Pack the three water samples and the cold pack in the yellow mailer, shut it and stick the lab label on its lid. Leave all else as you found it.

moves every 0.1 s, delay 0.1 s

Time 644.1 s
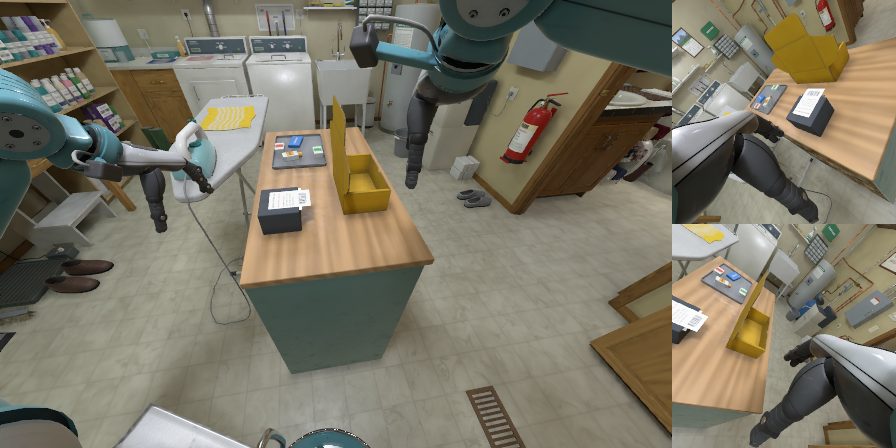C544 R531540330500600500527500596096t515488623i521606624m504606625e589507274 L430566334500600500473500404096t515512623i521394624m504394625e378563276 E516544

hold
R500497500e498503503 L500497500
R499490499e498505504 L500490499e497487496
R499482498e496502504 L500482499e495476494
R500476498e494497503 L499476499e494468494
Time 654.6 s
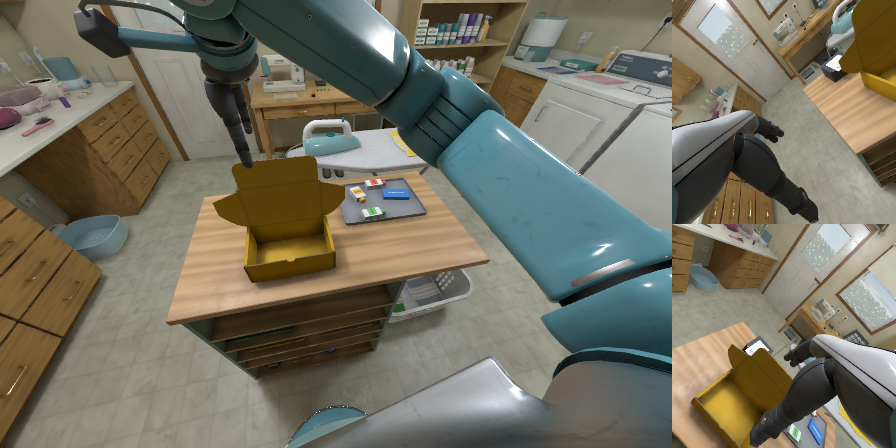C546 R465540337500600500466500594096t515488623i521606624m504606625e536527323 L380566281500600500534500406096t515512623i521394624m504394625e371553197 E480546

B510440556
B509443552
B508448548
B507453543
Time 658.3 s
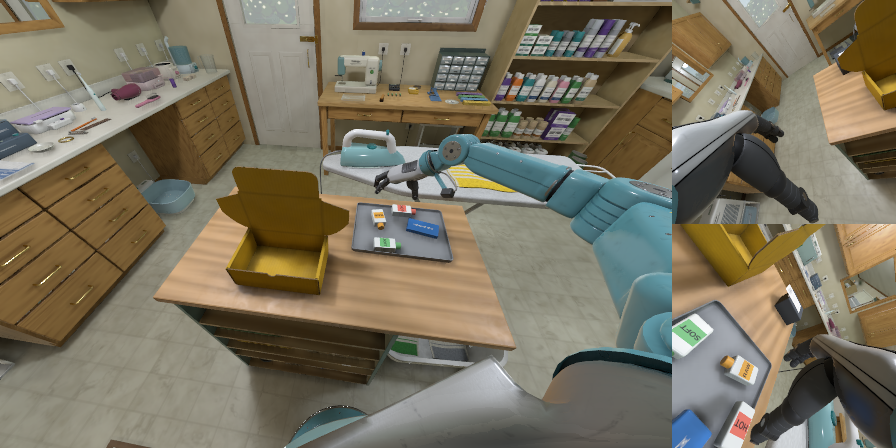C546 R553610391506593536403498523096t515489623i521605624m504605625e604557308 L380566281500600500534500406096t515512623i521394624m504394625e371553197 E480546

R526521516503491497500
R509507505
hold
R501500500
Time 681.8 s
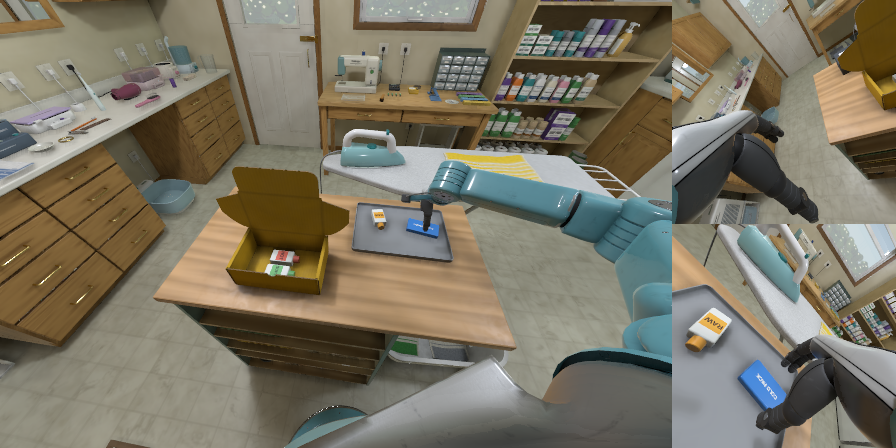C546 R573617376511599495534501594074t515502625i521591626m504591625e610558302 L380566281500600500534500406096t515512623i521394624m504394625e371553197 E480546

hold
hold
hold
hold
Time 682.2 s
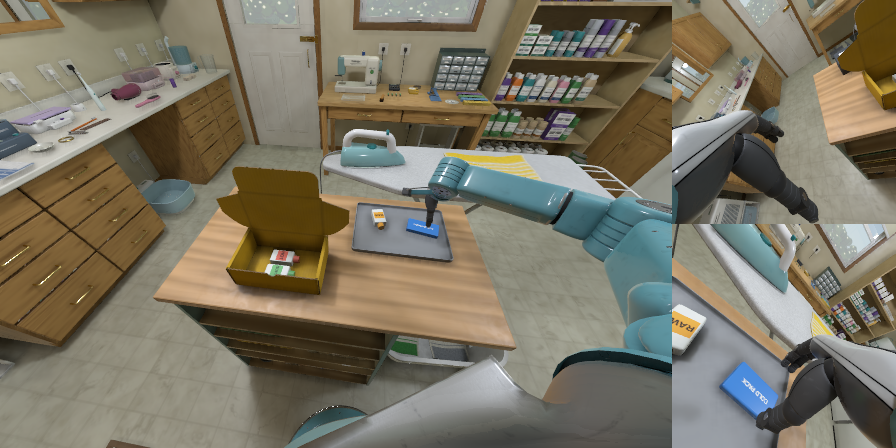C546 R574617377511599495536500593074t515502625i521591626m504591625e610558302 L380566281500600500534500406096t515512623i521394624m504394625e371553197 E480546

R499501501
hold
hold
R499500500
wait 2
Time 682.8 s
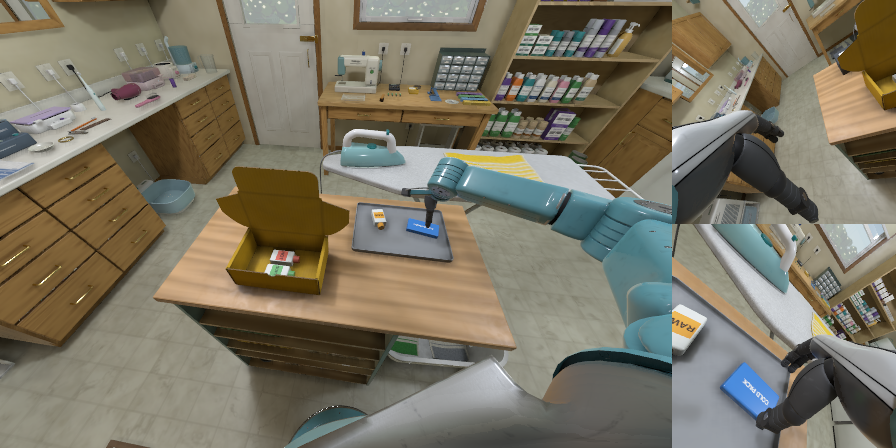C546 R574618377511599495536500593074t515502625i521591626m504591625e609559303 L380566281500600500534500406096t515512623i521394624m504394625e371553197 E480546

R499511500
R499523500
R498529499e495508501
R498527499t500502500i500498500m500497500e494507502
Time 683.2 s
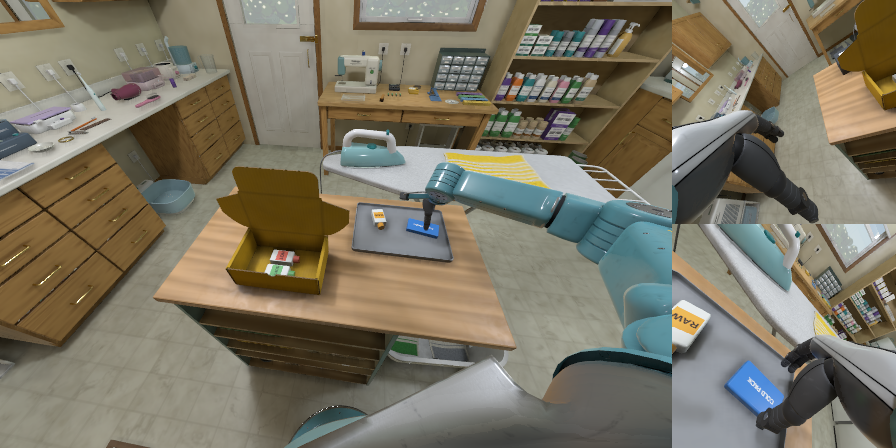C546 R574624377511599495536501593074t515502625i521591626m504591625e608561303 L380566281500600500534500406096t515512623i521394624m504394625e371553197 E480546

R499520500t500504500i500496500m500495500
R500514500i500496500m500495500
R500508500t500504500i500496500m500495500
R500504500t500504500i500495500m500495500
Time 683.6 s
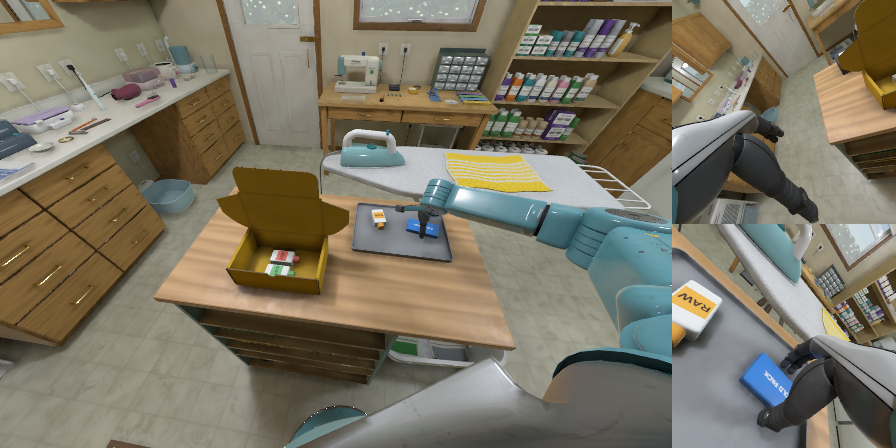C546 R573632377511599495536501593067t515505625i521587625m504587625e606564303 L380566281500600500534500406096t515512623i521394624m504394625e371553197 E480546

Rt500504500m500495500
Rt500504500i500495500m500495500
R499501499500500500500t500504500i500495500m500495500
R500502499t500504500m500495500
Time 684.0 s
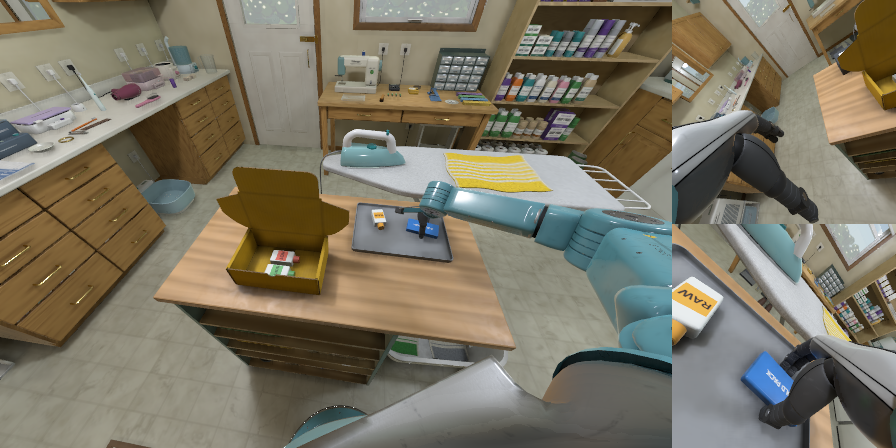C546 R573632377511599496536500593057t515510625i521584625m504581625e606564303 L380566281500600500534500406096t515512623i521394624m504394625e371553197 E480546

Rt500504500i501495500m500495500
R500501500t500499500m501500500
R500498500i500495500m500501500
R500494500i500495500
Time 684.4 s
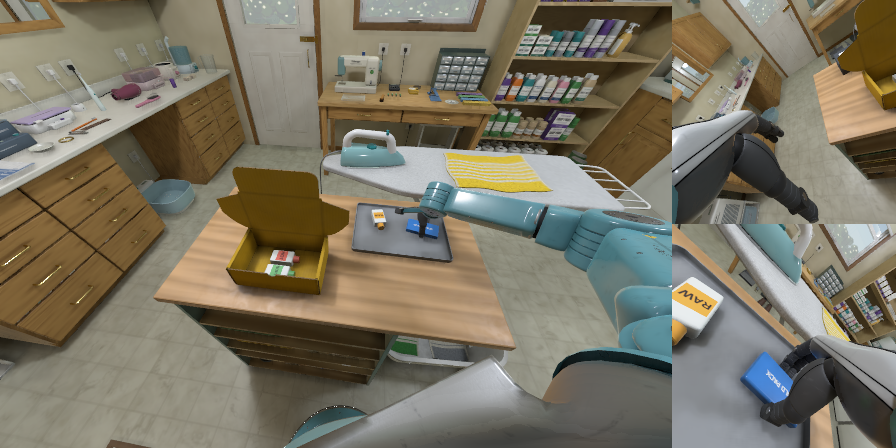C546 R573632377511599496536500593053t515511625i521580625m504579625e606564303 L380566281500600500534500406096t515512623i521394624m504394625e371553197 E480546

R500484500i500495500
R500475500t500505500i500498500m500498500
R500469500t500514499i500493499m500495499
R500470500t501523496i500488497m500491498
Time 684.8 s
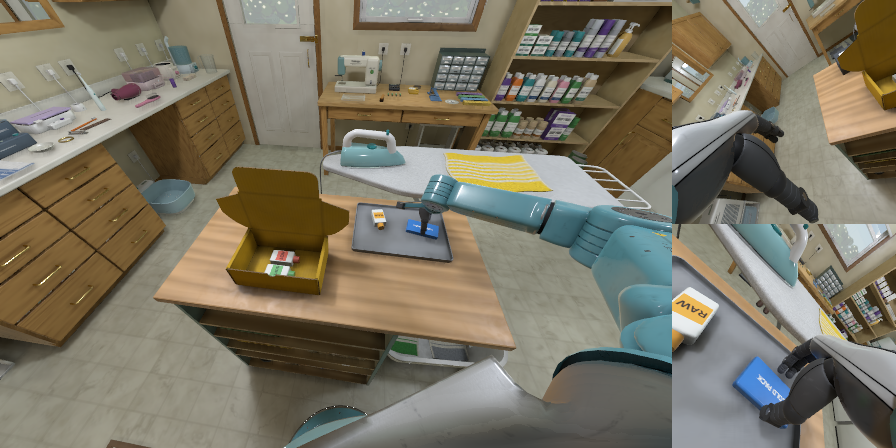C546 R573625377511599496536500593049t515512625i521575625m504578625e608560303 L380566281500600500534500406096t515512623i521394624m504394625e371553197 E480546

R500480500t500501500i500498500m500498500
R500493500t500499501i500498501m500496501
Rt499498502i500500502m500497501
Ri500497500
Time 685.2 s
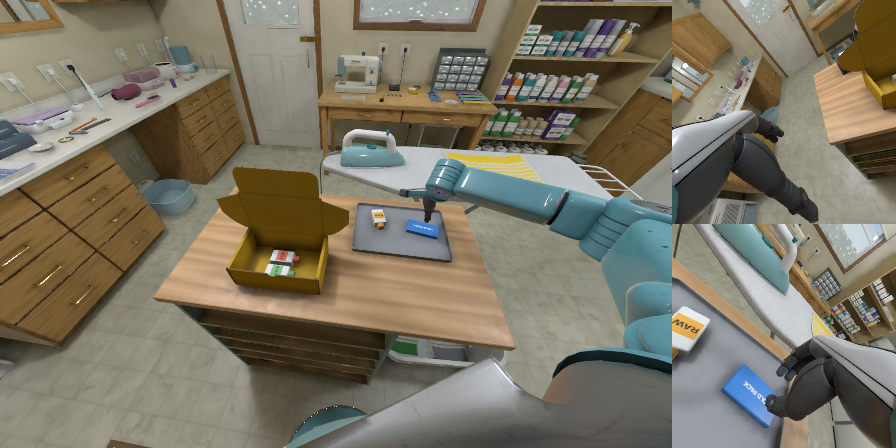C546 R573618377511599496536500593035t515521624i521570625m504572625e609559303 L380566281500600500534500406096t515512623i521394624m504394625e371553197 E480546

Rt500505500i500495500m500495500
Rt500506500i500494500m500495500
Rt500506500m500495500
Rt500505500i500495500m500495500
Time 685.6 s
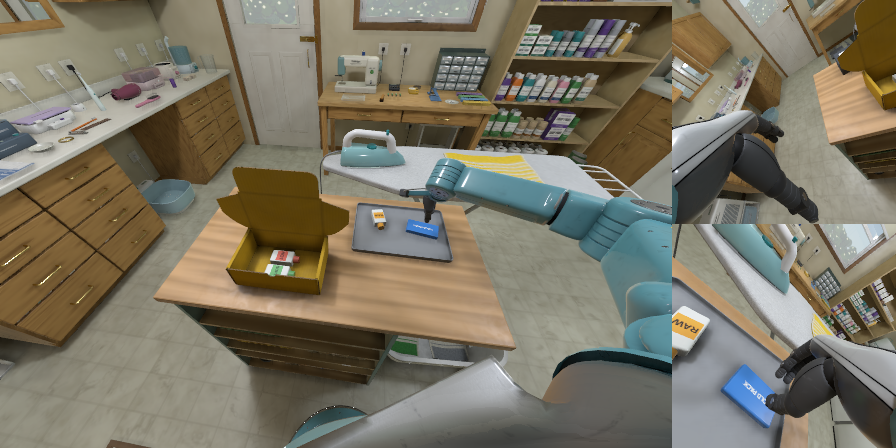C546 R573618377511599496536500593023t515527625i521564626m504566625e609559303 L380566281500600500534500406096t515512623i521394624m504394625e371553197 E480546

Rt500505500i500494500m500495500
Rt500505500i500494500m500495500
Rt500505500i500494500m500495500
Rt500505500i500494500m500495500
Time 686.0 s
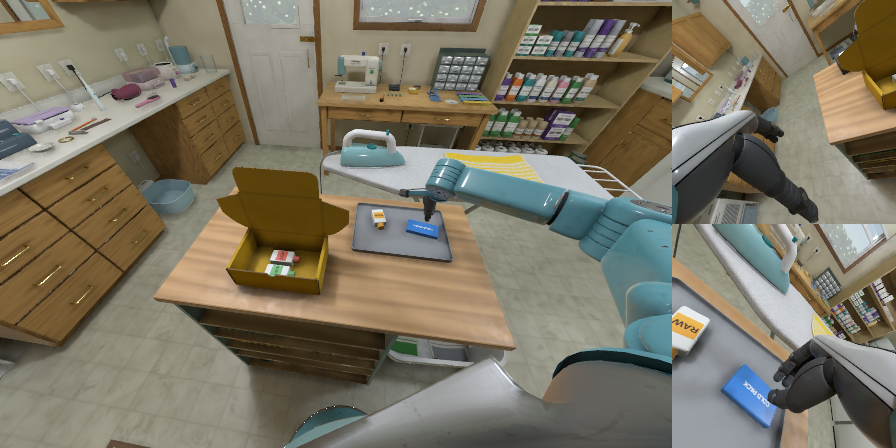C546 R573618377511599496536500593011t515533625i521557626m504560625e609559303 L380566281500600500534500406096t515512623i521394624m504394625e371553197 E480546

Rt500505500i500494500m500495500
Rt499500500i500500499m500501500
R500501500t500493500i500514501m500508500
R500502500t500486500i500518500m500514500
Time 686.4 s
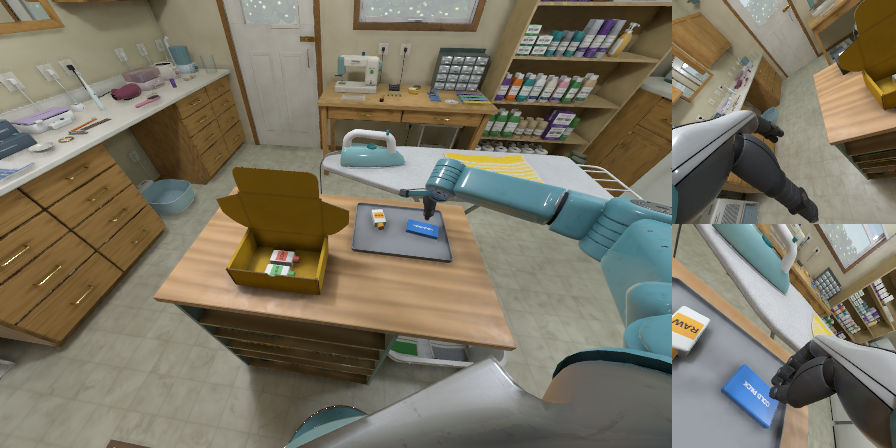C546 R573618377511599496536500593003t515537625i521552625m504557625e609559303 L380566281500600500534500406096t515512623i521394624m504394625e371553197 E480546

R500504500t500483500i500520500m500514500
R500504500t500481500i500518499m500516500
R500504499t500481499i500518499m500517500
R500504499t500482500i500518500m500519500
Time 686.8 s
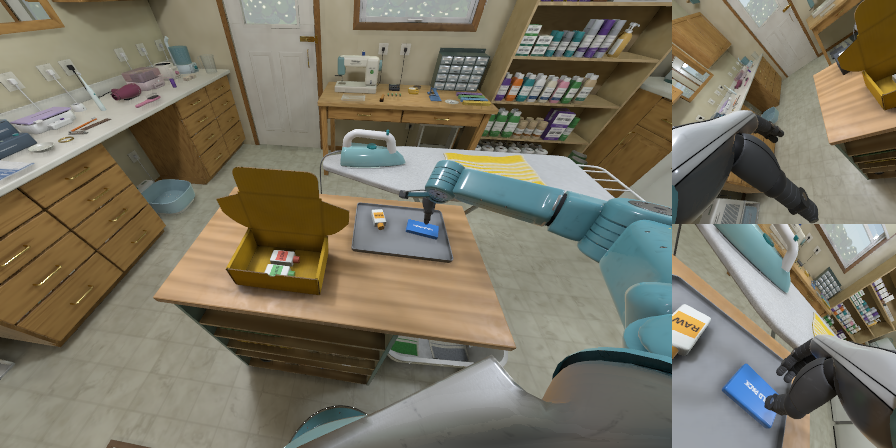C546 R573619377511599496536500593044t515517625i521577626m504575625e609559303 L380566281500600500534500406096t515512623i521394624m504394625e371553197 E480546

R499504499
R500504499i500506500
R500503500500499500500
R500503500
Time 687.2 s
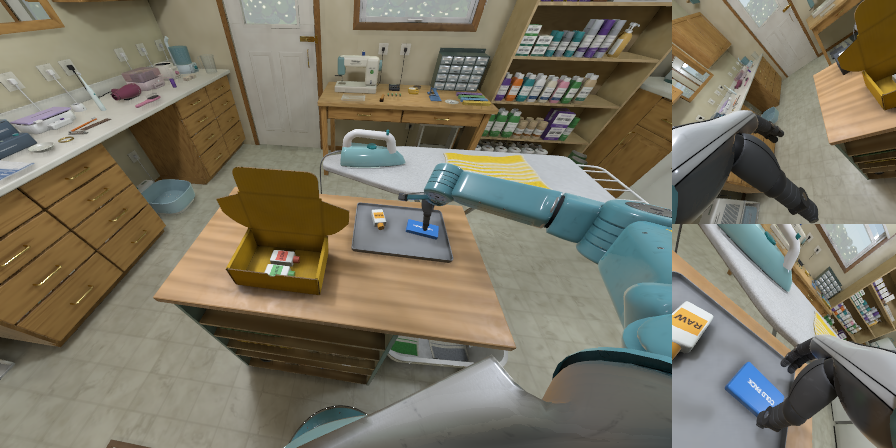C546 R573621377511599495535500594074t515502625i521591626m504591625e609560303 L380566281500600500534500406096t515512623i521394624m504394625e371553197 E480546

R500504500
R499504499
R499503499
R500503500
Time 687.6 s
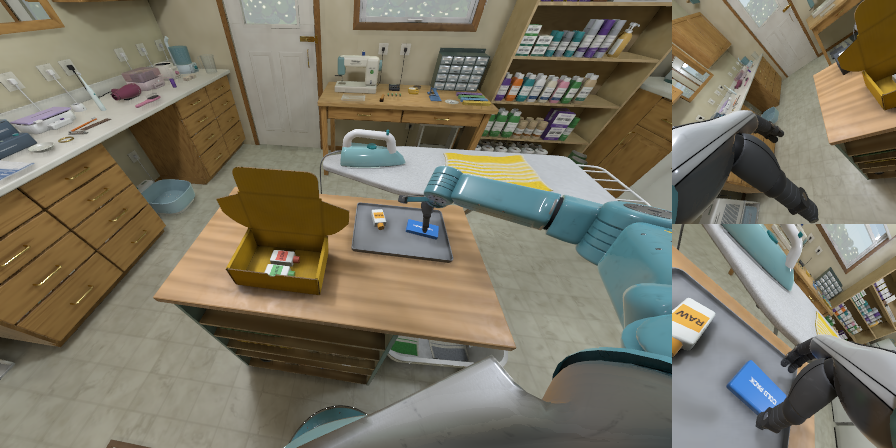C546 R573623376511599496535500594074t515502625i521591626m504591625e608560303 L380566281500600500534500406096t515512623i521394624m504394625e371553197 E480546

R500504500
R500504499
R500504499
R500503499
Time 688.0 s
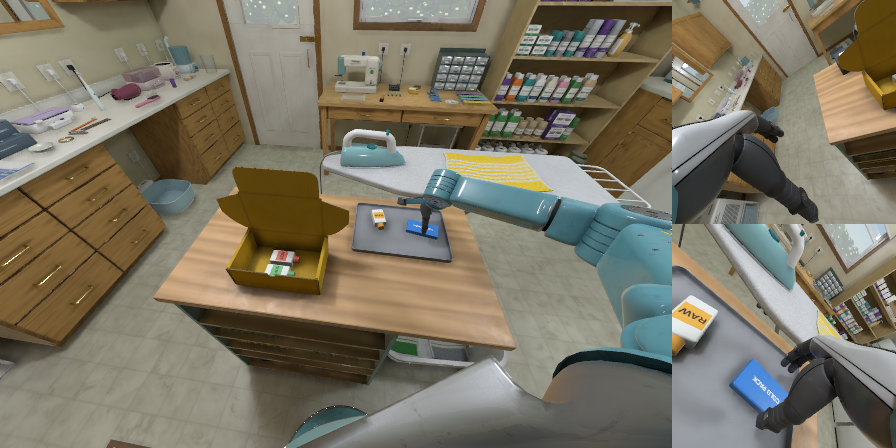C546 R573624376511599496535500594074t515502625i521591626m504591625e608561302 L380566281500600500534500406096t515512623i521394624m504394625e371553197 E480546

R500504500
R500504500
R500506500
R500507500
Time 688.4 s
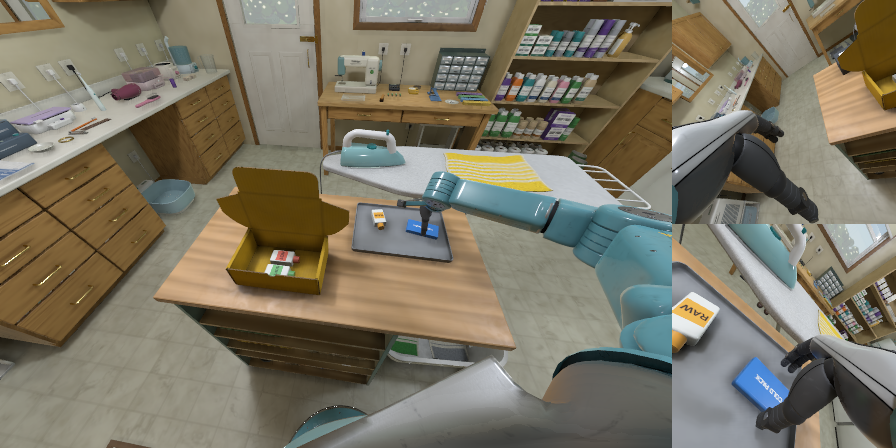C546 R573626376511599496535500594074t515502625i521591626m504591625e608562302 L380566281500600500534500406096t515512623i521394624m504394625e371553197 E480546

R500509500
R500510500t500499500i500499500m500498500
R500510500t500502500i500496500m500495500
R500508500
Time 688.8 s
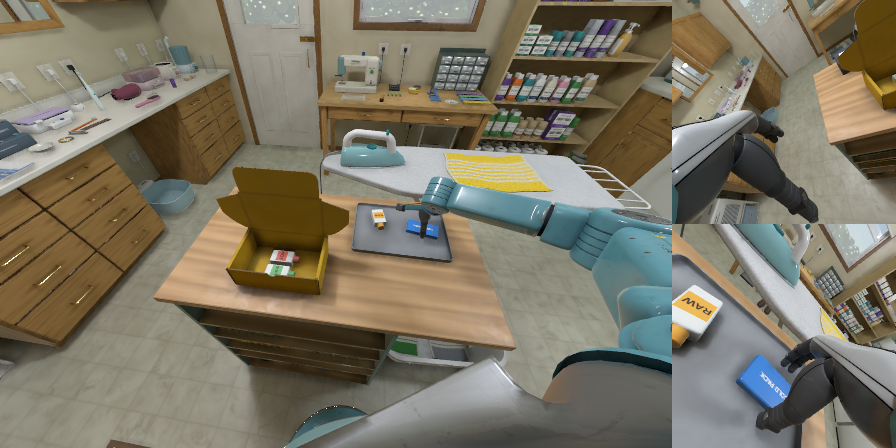C546 R573630376511599496535500594074t515502625i521591626m504591625e607563303 L380566281500600500534500406096t515512623i521394624m504394625e371553197 E480546

R500506500i500496500m500495500
R500504500t500502500i500496500m500495500
Rt500502500i500496500m500495500
Rt500502500i500496500m500495500
